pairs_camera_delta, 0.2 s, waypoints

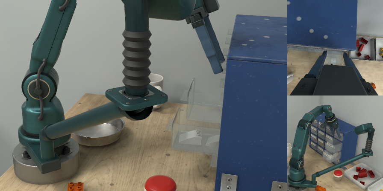R 147 -66 822, 41 88 25, -24 36 -90, 55. Camera 1418, 2 -92 -38

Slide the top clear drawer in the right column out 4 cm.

position x=-24 y=-2 z=+5 grip=-10
